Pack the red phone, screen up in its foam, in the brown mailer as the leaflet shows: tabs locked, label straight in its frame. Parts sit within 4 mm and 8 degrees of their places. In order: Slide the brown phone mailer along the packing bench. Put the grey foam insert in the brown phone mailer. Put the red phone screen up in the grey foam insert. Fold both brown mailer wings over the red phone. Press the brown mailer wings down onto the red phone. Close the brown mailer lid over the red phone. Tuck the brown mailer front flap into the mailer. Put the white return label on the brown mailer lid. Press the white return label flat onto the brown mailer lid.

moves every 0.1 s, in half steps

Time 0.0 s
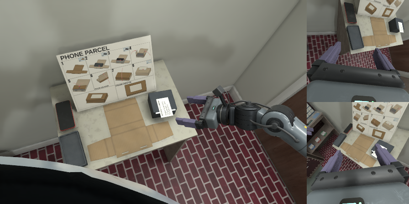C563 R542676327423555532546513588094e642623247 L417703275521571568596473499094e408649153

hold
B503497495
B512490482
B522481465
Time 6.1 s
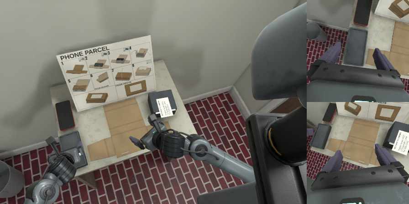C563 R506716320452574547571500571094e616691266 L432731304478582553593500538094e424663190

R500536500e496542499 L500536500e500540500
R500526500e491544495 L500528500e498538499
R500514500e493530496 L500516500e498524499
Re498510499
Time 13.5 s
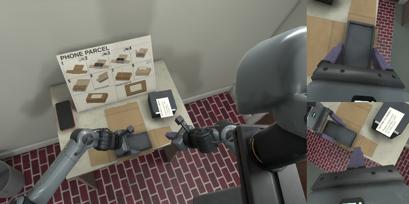C563 R535724319453582533558500582000e623700259 L499753317554582519533501405080e423686242

hold
L500502500
hold
hold
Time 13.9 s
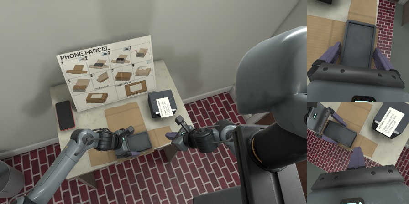C563 R535725318453582533558500582000e624700258 L499754317554582519533501405093e423686242

hold
L500490500
L500480500
L499468502
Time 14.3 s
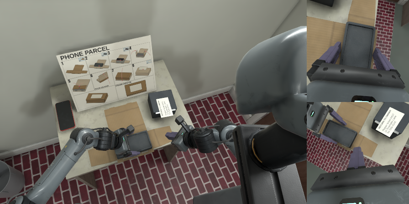C563 R535725318453582533558500582000e624700258 L500751317554582519533501405093e422685242

L496462501500498500490
L482464504500490500500
L463470509500478500500
L439480513500464500500e476480458
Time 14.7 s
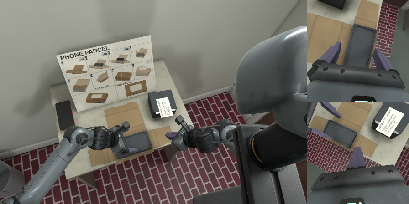C563 R535725319453582533558500582000e624700258 L494743319551582526544501410085e418681240

L418488519500452500500
L406494521500444500500
L399494523500440500500
L397494524500438500500e487478445
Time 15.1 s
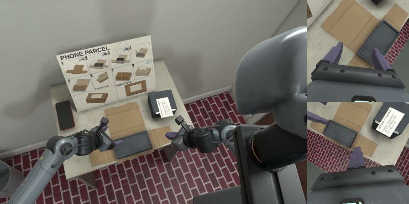C563 R535724319453582533558500582000e623700259 L473741324536582544577500437083e412675228

L396496522500438500500e496486450
L396496520500438500500e499492458
L394496521502440501500e503498467
L392496521502440501500e506504475
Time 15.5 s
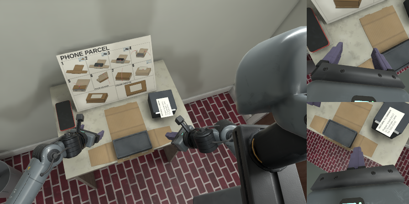C563 R535725318453582533558500582000e624700258 L449740328513582556598500478083e412673219

L394496519500438500500e510510484
L397496524499438502500e515518499
L401498530499440502500e517524512
L413502538500452500500e516526528
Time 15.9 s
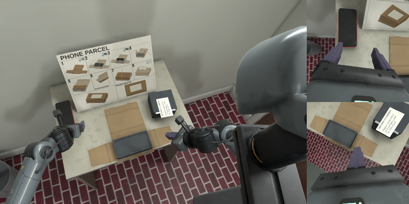C563 R535725318453582533558500582000e623700259 L427740334487582556597500523083e414676219

L427504549500466500500e515526543
L444508561499482502500
L459512571
L472512564
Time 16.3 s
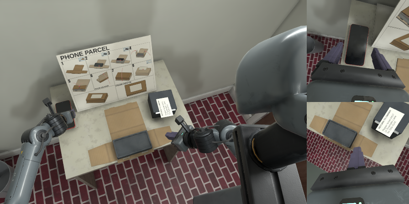C563 R535725319453582533558500582000e624700258 L415742348480582554594500535083e417681231

L482508549
L490504524
hold
hold
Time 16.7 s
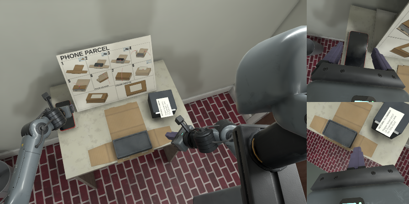C563 R535725319453582533558500582000e624700258 L413743353480582554594500534083e418681237

hold
L502510501
L502522501
L500526500
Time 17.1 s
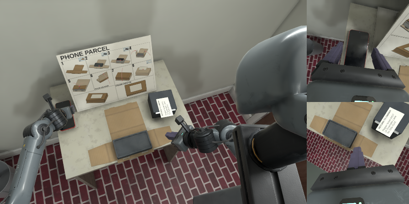C563 R535725319453582533558500582000e624700258 L413746352480582554594500534083e418682237

L500524500
L500520500
L502518501e507508498
L502518501e509510499
